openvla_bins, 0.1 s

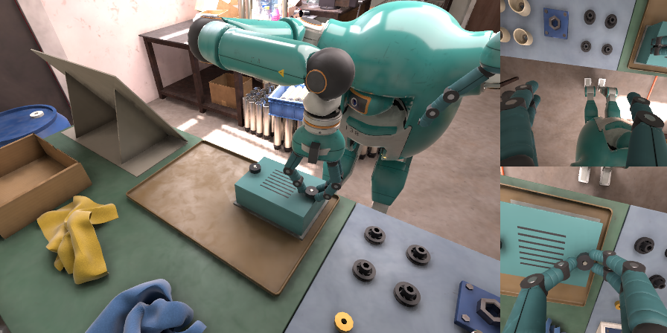R 122 45 547, 4 76 65, 93 21 -30, 18, tips 0 -18 145, 12 16 146, -12 18 147. L 352 -56 412, 4 77 64, -85 -31 42, 126, tips 0 75 145, 12 -74 147, -12 -74 147. Base. Camera 477, -5 -77 -64

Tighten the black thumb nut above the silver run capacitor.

128 128 128 130 163 157 5 128 128 128 128 128 128 128 128 128 128 128 128 128 128 128 255 128 128 128 128 128 128 128 128 128 128 128 128
